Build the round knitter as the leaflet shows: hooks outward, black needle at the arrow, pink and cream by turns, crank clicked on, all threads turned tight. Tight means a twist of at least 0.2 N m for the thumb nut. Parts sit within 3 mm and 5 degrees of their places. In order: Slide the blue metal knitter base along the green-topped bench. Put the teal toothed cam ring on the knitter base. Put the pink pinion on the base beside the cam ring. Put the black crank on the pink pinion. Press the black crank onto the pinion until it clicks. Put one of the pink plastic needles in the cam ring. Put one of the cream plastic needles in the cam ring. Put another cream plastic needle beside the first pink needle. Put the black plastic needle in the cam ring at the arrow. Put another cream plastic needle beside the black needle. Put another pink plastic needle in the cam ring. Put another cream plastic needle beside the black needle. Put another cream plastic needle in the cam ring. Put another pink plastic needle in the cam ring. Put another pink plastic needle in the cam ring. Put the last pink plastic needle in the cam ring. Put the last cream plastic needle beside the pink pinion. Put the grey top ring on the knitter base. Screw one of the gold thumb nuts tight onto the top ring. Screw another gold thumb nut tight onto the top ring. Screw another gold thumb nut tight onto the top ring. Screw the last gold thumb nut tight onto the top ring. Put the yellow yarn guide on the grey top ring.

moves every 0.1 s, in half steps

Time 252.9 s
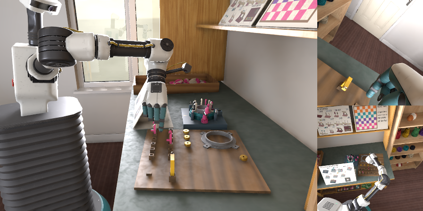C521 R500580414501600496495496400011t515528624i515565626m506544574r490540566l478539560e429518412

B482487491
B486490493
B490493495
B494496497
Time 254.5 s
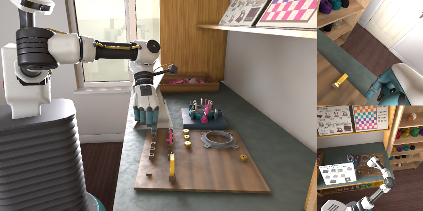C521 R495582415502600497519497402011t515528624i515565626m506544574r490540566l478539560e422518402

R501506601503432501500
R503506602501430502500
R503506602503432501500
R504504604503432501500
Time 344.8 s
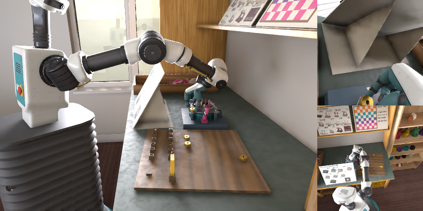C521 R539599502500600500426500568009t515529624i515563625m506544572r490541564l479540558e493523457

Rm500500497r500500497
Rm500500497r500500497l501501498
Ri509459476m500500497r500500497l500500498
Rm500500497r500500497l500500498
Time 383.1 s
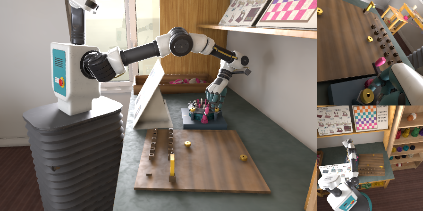C521 R568599504499600500427499432021t515524624i515577626m507544574r490540566l479539560e520521493

R467496490i500489499
R447496451i501490499
R459496449
R492494470i500502500
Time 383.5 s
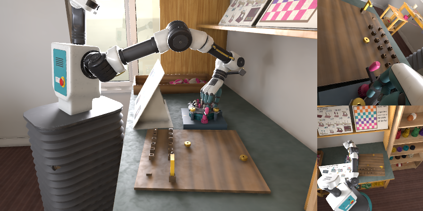C521 R562599500500600501427501432021t513518624i515565625m507544574r490540566l479539560e518515484

R515496483t502506500i500504500
R521498479t504509500
R514498471t508509500
R510498469t511511500
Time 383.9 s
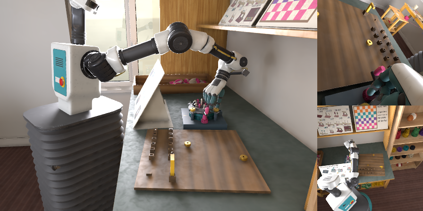C521 R565599497500600501427500432026t506515624i515569625m507544574r490540566l479539560e519517484

R515496489t514514499
R521498513498500500500t511518498
R508496534500488500500
R490496535500474498500t497499500
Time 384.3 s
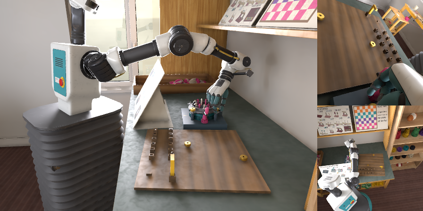C521 R568599496500600500427500432012t520529624i515569625m507544574r490540566l479539560e520520488

R483494521500452498500t495494501
R488496507500438498500t495494501
R494496500500438500500t496496500
R498496498500448500500t498498500
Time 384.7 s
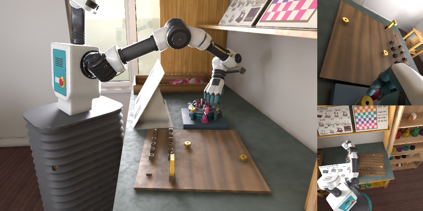C521 R566599500500600500457500410017t515524624i515569625m507544574r490540566l479539560e517513488

R498496500500468500500t500499500
hold
hold
hold
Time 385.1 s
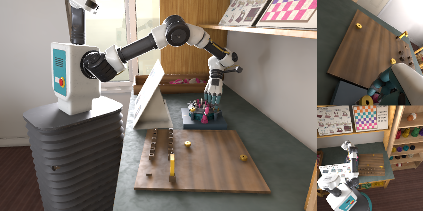C521 R567599500500600500470500405018t515523624i515569625m507544574r490540566l479539560e516511488

Rt500501500
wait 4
Rt500511500i501490500
hold
Rt500502500i500498500
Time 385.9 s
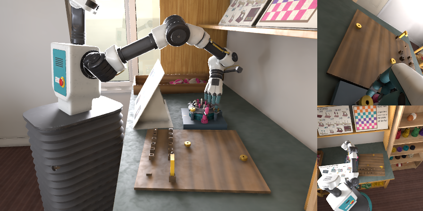C521 R567599501500600500470500405011t515528625i515565626m507544574r490540566l479539560e516511488

Rt501506498i501496498m500500499r500501499l500501499
Rt501513495i502489495m500500497r500500497l500500497
Rt501518494i502485495l501500497
Rm500500497r500500497l501500497
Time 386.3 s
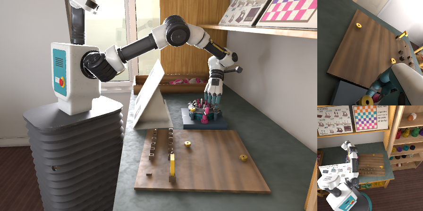C521 R567599501500600500470500405010t515529624i516564624m507544572r490540564l479539557e516511488

Rt501518494i502484495m500500497r500500497l501501497
Rt501518495m500500497r500500497
Rm500500497r500500497l500500498
Rm500500497r500500497l500500498
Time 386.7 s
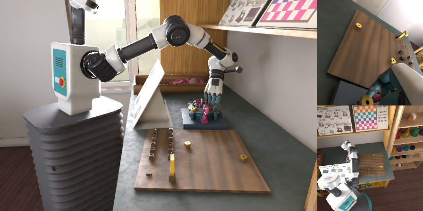C521 R567599501500600500470500405010t515529624i515564624m507544569r490540561l479540555e516511488

R496496500500502500500
R498496500500514500500m500500497r500501498l500501498
R498496500500526500500
R498496500498534500500
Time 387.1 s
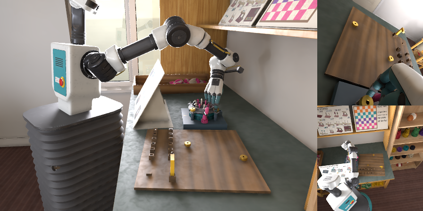C521 R567599501500600500462500407009t514529624i515564625m507544565r491540558l479541552e517512488

R496496500500536500500m500501498r499501499l500501499
R496496500500538500500
R496496500500538500500
R496496500500536500500t506517495r500501499
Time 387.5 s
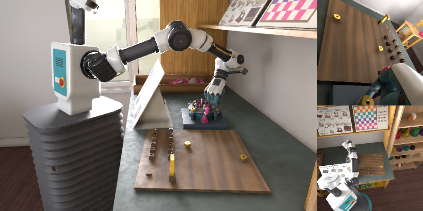C521 R567599501500600500441500419009t511529624i516564625m507545563r490541557l478541551e519516489

R496496500500536500500
R496496500500538500500t508518495i502485495r500501499
R496496500500536500500
R496496500500488500500
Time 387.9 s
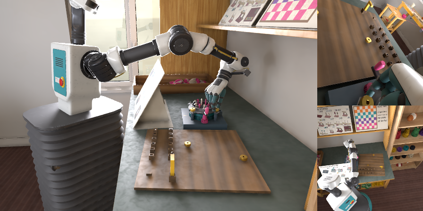C521 R567599501499600500423499436009t511530624i516564625m507545563r490542556l478542551e520520489

Rt509518494r500501499
hold
hold
hold
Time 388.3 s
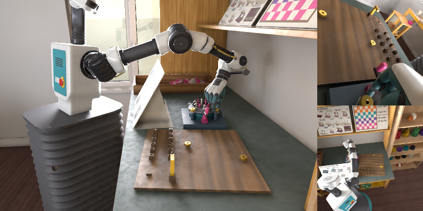C521 R567599501499600500431499428010t513529624i516564625m507545563r490543556l478542551e519518489

R498496498500508498500t508522492i503481493
R498496498502516498500t509535485i505469486m499500501r500500501
R498496496502522498500t510541479i506463480
R498496496500522500500i506462480
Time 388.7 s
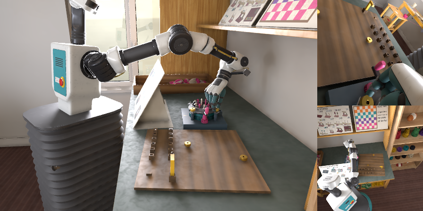C521 R567599501500600500424500435008t511530624i517563624m506545564r490543557l478542551e520519488

R498496498500522500500t512542479m500500499r500500499
R496496498500520500500t514541479
R496496498500514498500
Rt516541478
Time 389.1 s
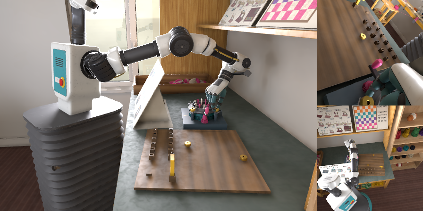C521 R567599500500600500418500443008t509530623i517563624m506545563r490543556l478541551e520521488

R496496500500502500500
hold
hold
R496496498500508500500
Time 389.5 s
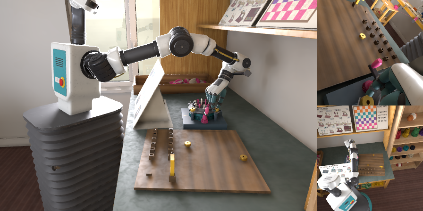C521 R567599501500600500418500443008t510531623i517563625m506545563r490543556l478541551e520521488

R496496498500514500500t517541478i507463480
R496496498500518500500
R496496498500518498500
R496496498500514498500
